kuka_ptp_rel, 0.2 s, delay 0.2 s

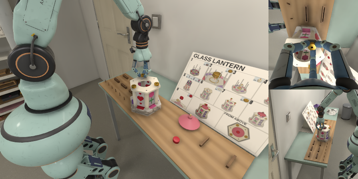R joints 6 20 118 1 35 21, 407 -42 173, 0 0 -100, 89 -46 0, 18, tips 0 -19 146, 13 7 144, -15 8 145. Torso joints 285. Base. Camera 28 -536 513, 44 69 -58, 81 -58 -7

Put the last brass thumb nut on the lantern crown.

PTP_REL {A1 0.20, A2 0.11, A3 0.02, A4 0.08, A5 -0.13, A6 25.49}
GRIP(2.7)
